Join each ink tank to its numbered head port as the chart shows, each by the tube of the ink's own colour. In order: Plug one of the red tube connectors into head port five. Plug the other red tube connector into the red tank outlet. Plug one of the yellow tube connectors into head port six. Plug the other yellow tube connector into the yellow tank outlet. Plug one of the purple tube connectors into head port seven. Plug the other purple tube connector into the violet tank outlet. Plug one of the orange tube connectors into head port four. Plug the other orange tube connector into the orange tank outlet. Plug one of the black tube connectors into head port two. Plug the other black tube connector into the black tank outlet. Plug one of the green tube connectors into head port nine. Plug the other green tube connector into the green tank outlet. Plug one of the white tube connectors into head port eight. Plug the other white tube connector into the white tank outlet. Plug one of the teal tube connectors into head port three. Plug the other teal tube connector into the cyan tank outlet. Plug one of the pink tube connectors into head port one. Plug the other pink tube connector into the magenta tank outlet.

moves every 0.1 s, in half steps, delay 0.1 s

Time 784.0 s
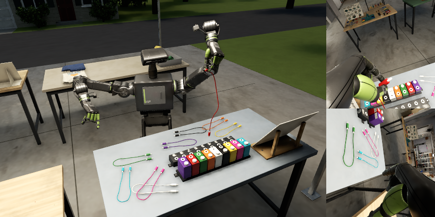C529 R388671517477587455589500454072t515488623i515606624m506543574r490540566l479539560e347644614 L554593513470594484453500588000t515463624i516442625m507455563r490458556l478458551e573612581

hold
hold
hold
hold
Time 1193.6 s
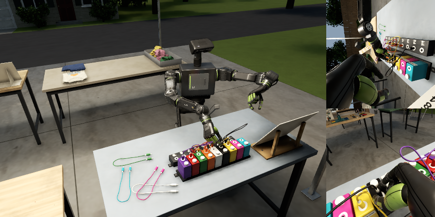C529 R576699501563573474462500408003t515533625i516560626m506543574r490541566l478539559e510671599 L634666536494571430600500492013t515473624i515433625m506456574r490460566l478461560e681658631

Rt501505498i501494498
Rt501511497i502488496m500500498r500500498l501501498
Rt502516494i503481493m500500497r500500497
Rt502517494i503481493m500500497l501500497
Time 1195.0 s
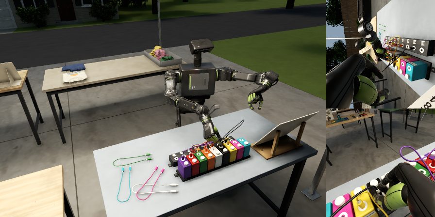C529 R576699501563573474462500408000t514536624i516557626m506544564r490542557l479541552e510671599 L634666536494571430600500492013t515473624i515433625m506456574r490460566l478461560e681658631

R496510501i506468483r500501499
R497516503t505532485i506468483
R497518503
R497522503
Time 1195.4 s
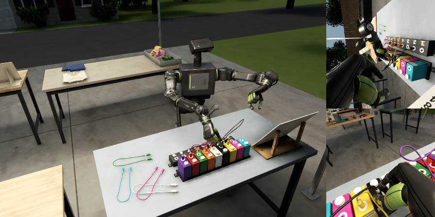C529 R576699501564572473462499408000t515536624i517556626m506545563r490543556l478542551e510672599 L634665536494571429600500492013t515473624i515433625m506456574r490460566l478461560e681658631

hold
hold
R496524500
R495526498
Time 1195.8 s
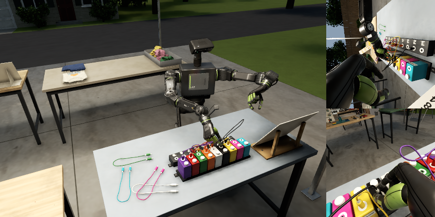C529 R576700501564572473462499407000t515536624i517556626m506545563r490543556l478542551e510672599 L634665536494571429600500492013t515473624i515433625m506456574r490460566l478461560e681658631

hold
hold
hold
R499520503
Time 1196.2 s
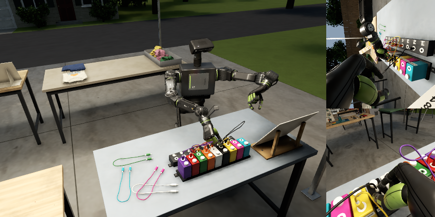C529 R576700500564572473462499408000t517536624i516556626m506545563r490543556l478542551e511672599 L634666536494571429600500492013t515473624i515433625m506456574r490460566l478461560e680658631

hold
R496522501
hold
R495522504
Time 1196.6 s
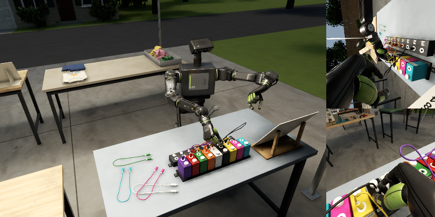C529 R576700500564572473462499407000t517536624i516556626m506545563r490543556l478542551e511672599 L634665536494571429600500492013t515473624i515433625m506456574r490460566l478461560e680658631

hold
R497520503
R499512503
R497504503
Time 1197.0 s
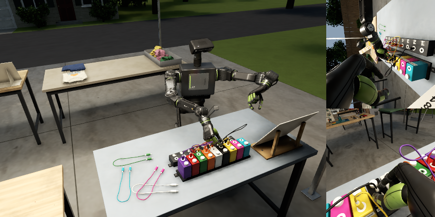C529 R576701500564572473462499408000t517536624i516556626m506545563r490543556l478542551e511672599 L634666536494571429600500492013t515473624i515433625m506456574r490460566l478461560e680658631

R497504503
hold
R498504505
hold
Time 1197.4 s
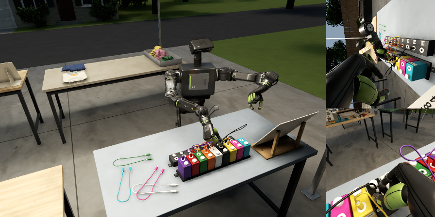C529 R576700500564572474462500408000t517536624i516556626m506545563r490543556l478542551e511672599 L634666536494571430600500492013t515473624i515433625m506456574r490460566l478461560e681658631

hold
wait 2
R497508503
R498512505
R498516505
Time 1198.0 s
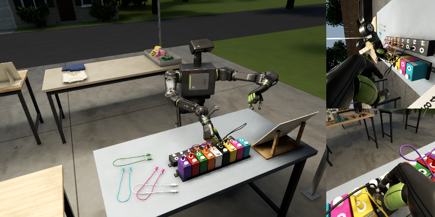C529 R576700500564572473462500408000t516536624i516556626m506545563r490543556l478542551e511672599 L634666536494571429600500492013t515473624i515433625m506456574r490460566l478461560e681658631

R498520505
R498522505
R498524505
hold
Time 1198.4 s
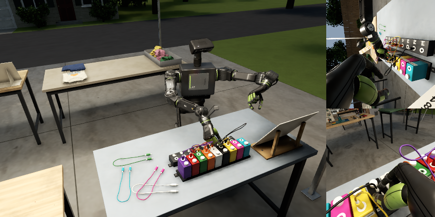C529 R576700500564572473462499408000t517536624i516557626m506545563r490543556l478542551e510673599 L634665536494571429600500492013t515473624i515433625m506456574r490460566l478461560e681658631

R498524505
R500518504
R500518504
hold
hold
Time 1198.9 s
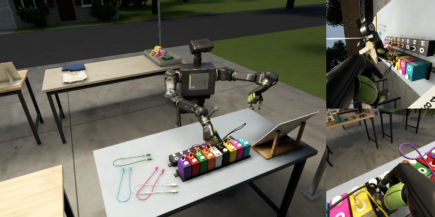C529 R576701500564572473462499408000t517536624i516557626m506545563r490543556l478542551e510673599 L634665536494571429600500492013t515473624i515433625m506456574r490460566l478461560e681658631

Re504500500
R498520505
hold
R500518504
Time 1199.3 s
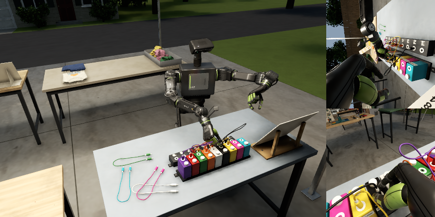C529 R576701500564572473462499408000t517536624i516557626m506545563r490543556l478542551e510672599 L634665536494571429600500492013t515473624i515433625m506456574r490460566l478461560e681658631

R500510504
R500500504
R500500504
hold
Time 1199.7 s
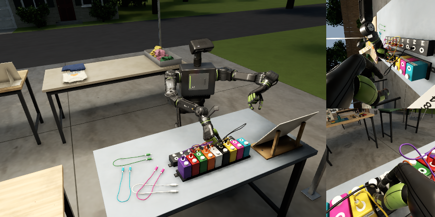C529 R576701500564573474462500408000t516536624i516557626m506545563r490543556l478542551e510672599 L634666536494571430600500492013t515473624i515433625m506456574r490460566l478461560e681658631

hold
Rt501517494i503482493 L487506505500488500500
Rt500499500i500499500 L477518507500476500500
Rt500498500i500502500 L469526509500468500500
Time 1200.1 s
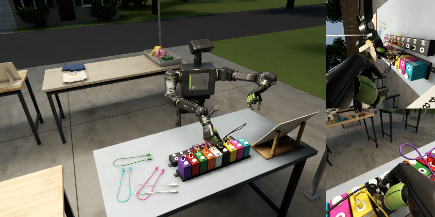C529 R576701500564573474462500408000t516536624i516557626m506545563r490543556l478542551e510672599 L632667536499571429600500498013t515473624i515433625m506456574r490460566l478461560e681658632

Rt500496500i500503500 L466528511500466500500
Rt500491500i499509499m500500502r500499502l500499501 L463528510500466500500
R495496504t499493500i499509499m500501504r500497503l500500503 L465526509500464500500
R486484508500498500500t499496500i499506499m500500505r500498506l500499504 L463526510500464500500
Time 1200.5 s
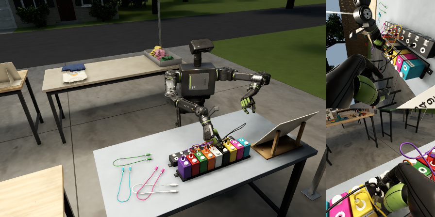C529 R576702501563573474462500408010t516529624i516564626m506545564r490542557l478541552e510672599 L626674538517571432597499523013t515473624i515433625m506456574r490460566l478461560e683658634

R473472512500496500500i499501500m500498508r500499504 L463528510500464500500
R464464522502492506500i500499500m500498505r500500503l501497504 L465528509500464500500
R464460531504490511500i500498500m500499504r500500502l501498503 L465528509498464501500e475494473
R470458539506488521500m500500502r500500502l501499503 L465528509498464501500
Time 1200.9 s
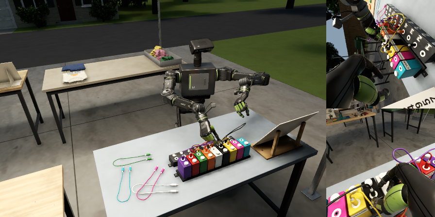C529 R570696504562575477466500406013t515527624i515568625m506543572r490540562l479539557e504670599 L620680540535571439587499549013t515473624i515433625m506456574r490460566l478461560e680657631

R472458545509484529500m500500502r500500502 L467526508500464500500
R472462545509480529500r500500502l500500502 L467530508501464502500
R468470540506478528500r500500502 L466528506501464502500
R464480535505474526500 L466528506500464500500
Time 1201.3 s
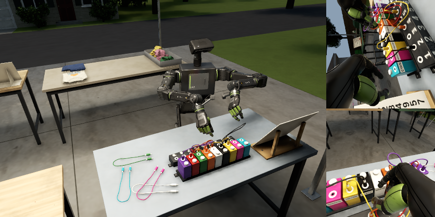C529 R564689513548587488478499403013t515527624i515566625m507543574r490540565l479539559e497663600 L613687542549571450571500570013t515473624i515433625m506456574r490460566l478461560e673657623

R461484532504470522500e476478505 L466530506499464498500
R459488528503470520500 L467530508500464500500
R459488526501470521500 L467526508500466500500
R461488527499470520500 L469528508500466500500
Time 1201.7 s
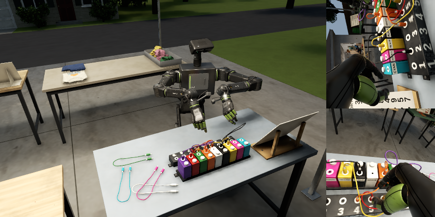C529 R555686520534594499499499400013t515527624i515566625m507543574r490540566l479539560e490658602 L607693543561571465550500587013t515473624i515433625m506456574r490460566l478461560e661659615

R461488527497470520500 L470530505500464500500
R461490527497470520500 L470528505500464500500
R462490529497470520500 L469528508500466500500
R462488529495470521500 L469528508500466500500e426514479
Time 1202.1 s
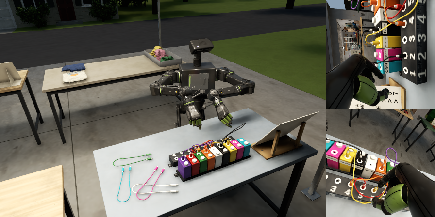C529 R546685526518598503522499402013t515527624i515566625m507543574r490540566l479539560e484657604 L600700545568571482525500597013t515473624i515433625m506456574r490460566l478461560e646662608

R462488529494470519500 L472526506499466498500e428510484
R462490529492470518500 L475526507499468498500
R463492531492470518500 L477522507500472500500
R463488531490470519500 L487510505500484500500
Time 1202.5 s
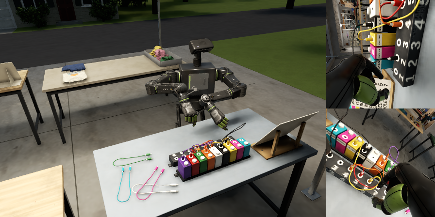C529 R536683532503600500544498410013t515527624i515566625m507543574r490540566l479539560e476656607 L594706547571570500500500600013t515473624i515433625m506456574r490460566l478461560e631665605

R463490531490470519500
R463490531489470517500
R463490531489470517500
R463490531487472516500e463496527
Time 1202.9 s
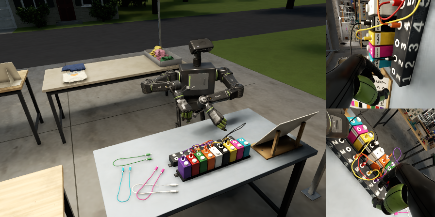C529 R527681538490599490563499422013t515527624i515566625m507543574r490540566l479539560e468656612 L593707547571570503495500600013t515473624i515433625m506456574r490460566l478461560e627666604

R463490531486472514500
R461490532486470514500
R461492532485470512500
R461492534485470512500
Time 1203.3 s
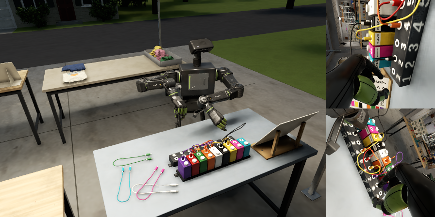C529 R518679544483596476579499438013t515527624i515566625m507543574r490540566l479539560e459656619 L593707547571570503496500600013t515473624i515433625m506456574r490460566l478461560e627666604

R461492534483470511500
R461490532482470509500
R459490533482470509500
R459492533482470509500
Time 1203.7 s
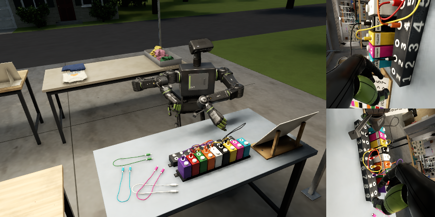C529 R509678550483590459591498458013t515527624i515566625m507543574r490540566l479539560e450659629 L593707547571570503496500600013t515473624i515433625m506456574r490460566l478461560e627666604

R458492531481470507500
R458492531481470505500
R458492531481470505500
R456494531482470503500
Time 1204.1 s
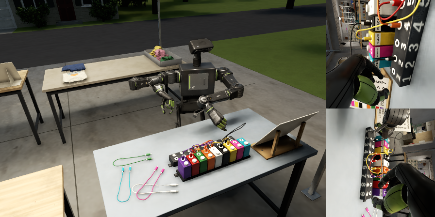C529 R499676556489581443598499480013t515527624i515566625m507543574r490540566l479539560e442661641 L593707547571570503496500600013t515473624i515433625m506456574r490460566l478461560e627666604

R458492531481470501500
R460492530481472501500
R465494526484476502500
R480496514490486502500
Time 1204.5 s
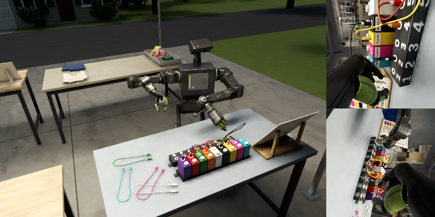C529 R491675562502572431600499501013t515527624i515566625m507543574r490540566l479539560e436663653 L593707547571570503496500600013t515473624i515433625m506456574r490460566l478461560e627666604

hold
R503498501
hold
hold
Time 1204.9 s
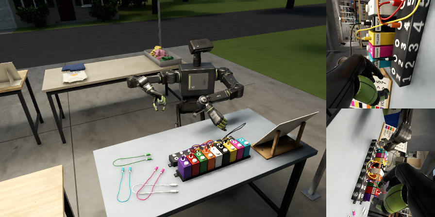C529 R489675563504570429600499505013t515527624i515566625m507543574r490540566l479539560e435664657 L593707547571570503496500600013t515473624i515433625m506456574r490460566l478461560e627666604

hold
R503496503 L503498503
R505496502
R507498502
R505498502
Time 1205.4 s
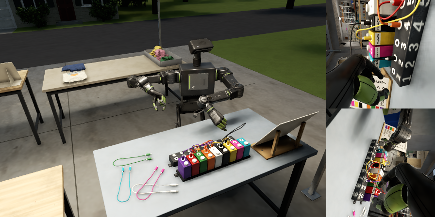C529 R489674563504570429600499505013t515527624i515566625m507543574r490540566l479539560e435664657 L593707547571570503496500600013t515473624i515433625m506456574r490460566l478461560e627667604

hold
hold
B500499500
L503498501 B501495501
B502490502
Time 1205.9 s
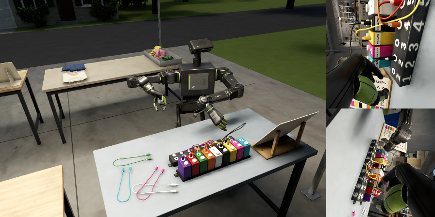C529 R489674563504570429600500505013t515527624i515566625m507543574r490540566l479539560e435664656 L593707547571570503496500600013t515473624i515433625m506456574r490460566l478461560e627667604

B503484503
B504479503
B504473504
B505468505
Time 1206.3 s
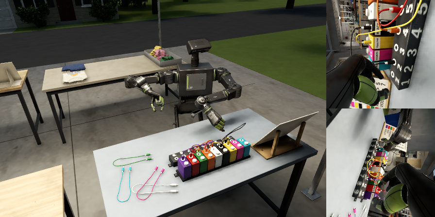C529 R484674561504570429600500506013t515527624i515566625m507543574r490540566l479539560e429664654 L588707546571570503495500600013t515473624i515433625m506456574r490460566l478461560e621667603

B506465507
B507461507
B508456507
B509452508
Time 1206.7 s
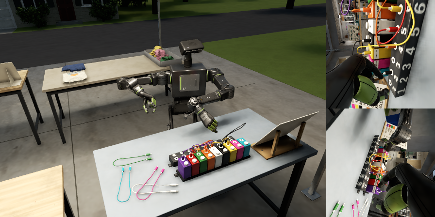C529 R471674556506570429600500508013t515527624i515566625m507543574r490540566l479539560e415664648 L575707543571570505493500600013t515473624i515433625m506456574r490460566l478461560e607667601

B509449509
B510446509
B510443510
B511441510
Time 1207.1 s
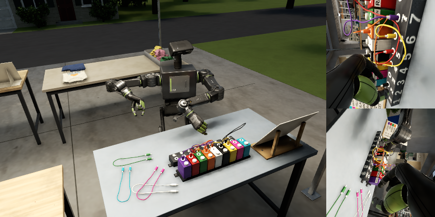C529 R453674548508570429599499510013t515527624i515566625m507543574r490540566l479539560e394664639 L557707538571570507491500600013t515473624i515433625m506456574r490460566l478461560e588667597

B511440510
B511439510
B511438511
B511437511
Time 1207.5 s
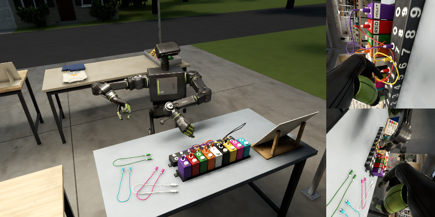C529 R431675538510570430599499513013t515527624i515566625m507543574r490540566l479539560e370664627 L536707531571570509487500599013t515473624i515433625m506456574r490460566l478461560e565667591

B511437511
B511439510
B511439510
B511441510
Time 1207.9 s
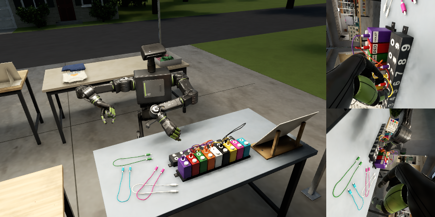C529 R409674528512570430599499517013t515527624i515566625m507543574r490540566l479539560e345664614 L514707524570570511484500599013t515473624i515433625m506456574r490460566l478461560e541667585

B510444510
B510446509
B509449509
B509452508
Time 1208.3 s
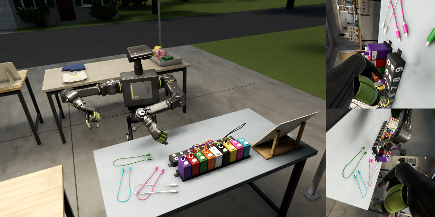C529 R389675517514570430598499520013t515527624i515566625m507543574r490540566l479539560e322664602 L494707516570570513481500598013t515473624i515433625m506456574r490460566l478461560e520667578

B508456508
B507460507
B506464506
B506469505
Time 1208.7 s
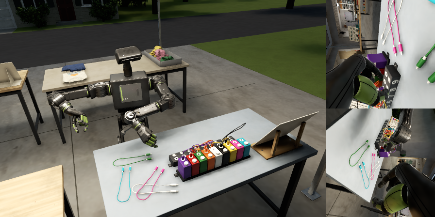C529 R374675508516570431598499522013t515527624i515566625m507543574r490540566l479539560e305664591 L479707510570570515479500598013t515473624i515433625m506456574r490460566l478461560e503667573

B505474505
B503479504
B502484503
B502489502
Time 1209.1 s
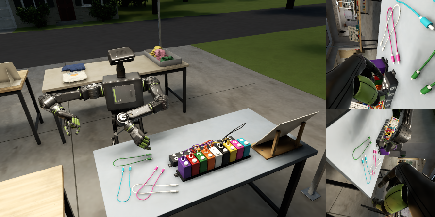C529 R365675503517570431597499523013t515527624i515566625m507543574r490540566l479539560e294664585 L470708506569570516477500597013t515473624i515433625m506456574r490460566l478461560e493667569

B501494501
hold
hold
hold
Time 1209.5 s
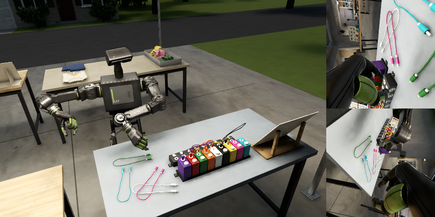C529 R362674501517570431597499524013t515527624i515566625m507543574r490540566l479539560e292664583 L467707505569570516477500597013t515473624i515433625m506456574r490460566l478461560e490667568

hold
hold
hold
hold
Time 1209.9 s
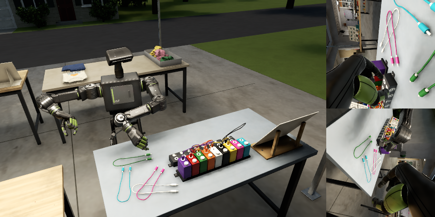C529 R362674501517570431597499524013t515527624i515566625m507543574r490540566l479539560e292664583 L467707505569570516477500597013t515473624i515433625m506456574r490460566l478461560e490667568

hold
L510504509500498500500
L516512515501496502500
L513528512
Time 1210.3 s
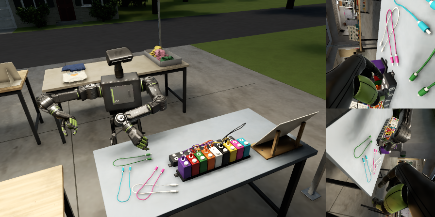C529 R362674502517570431597499524013t515527624i515566625m507543574r490540566l479539560e292664583 L469708506569570517476500597013t515473624i515433625m506456574r490460566l478461560e490667568

L506540504
L503542501
L501534502
L501520504
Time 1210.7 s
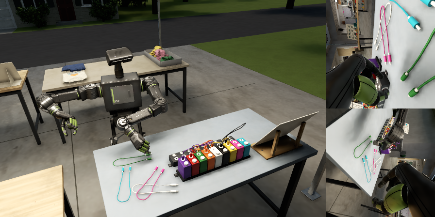C529 R362674501517570431597499524013t515527624i515566625m507543574r490540566l479539560e292664583 L470717507568571518475500597013t515473624i515433625m506456574r490460566l478461560e492671569

hold
L501498502
hold
L501500502
L497518499500502496500
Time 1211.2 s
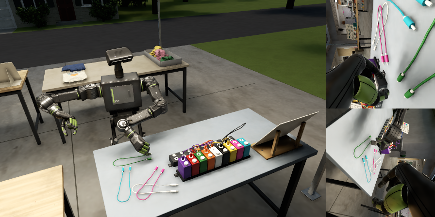C529 R362674502517570431597499524013t515527624i515566625m507543574r490540566l479539560e292664583 L469719507568571518475500597013t515473624i515433625m506456574r490460566l478461560e491673569

L492536495501506491500
L490542495501506491500
L494538496501504491500
L497534499
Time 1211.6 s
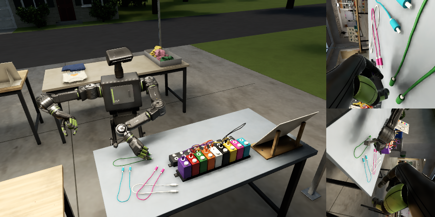C529 R362675501517570431597499524013t515527624i515566625m507543574r490540566l479539560e292664583 L468726506573567516478500598013t515473624i515433625m506456574r490460566l478461560e488677568

L501524502
L501512504
hold
hold
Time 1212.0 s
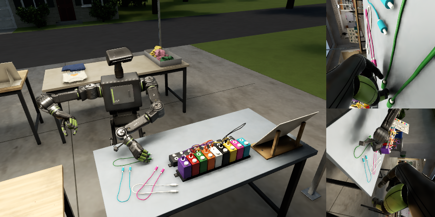C529 R363674502517570431597500524013t515527624i515566625m507543574r490540566l479539560e292664583 L468731505574565516479500598013t515473624i515433625m506456574r490460566l478461560e486680569

L503500501
L504502500
Le500494500
hold
hold
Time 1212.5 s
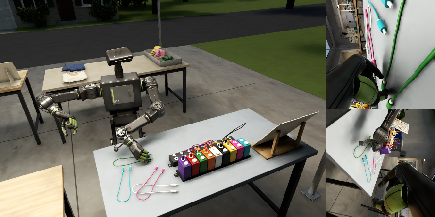C529 R362674502517570431597499524013t515527624i515566625m507543574r490540566l479539560e292664583 L468731505574566516479500598013t514473624i515433625m506456574r490460566l478461560e486680569

hold
Lt501500500
Lt501495500i500504500
hold
Li500505500
Lt501495500i501505500
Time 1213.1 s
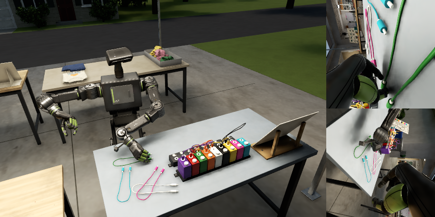C529 R362674502517570431597499524013t515527624i515566625m507543574r490540566l479539560e292664583 L468731505574566516479500598008t514469624i515436625m506456574r490460566l478461560e486679568

Lt501495500i501505500
Lt501495500i501506500
Lt500495500i500507500
Lt500499500
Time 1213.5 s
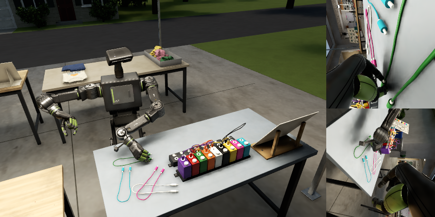C529 R362674502517570431597499524013t515527624i515566625m507543574r490540566l479539560e292664583 L468731505574566515479500598002t515465625i516440626m506456574r490460566l478461560e486679568

L501500504t501494498i502508497r500500499l501500499
Lt502488496i503513495m500500497r500500497l501500497
Lt502483494i503517493
Lm500500497r500500497l501500497
